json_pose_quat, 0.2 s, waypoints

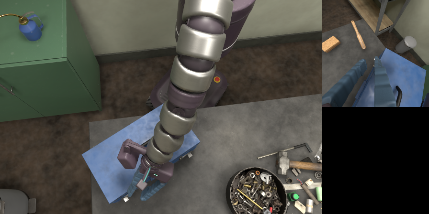R 765 195 214, 60 -3 -80, 29 -92 25, 30. Camera 729 275 1134, -27 -20 -94, -61 79 1
{"arm": {"position": [0.765, 0.195, 0.214], "rotation": [0.074, 0.931, 0.181, 0.309], "gripper": 0.030}}

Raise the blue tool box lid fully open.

{"arm": {"position": [0.748, 0.182, 0.226], "rotation": [0.005, 0.944, 0.138, 0.300]}}
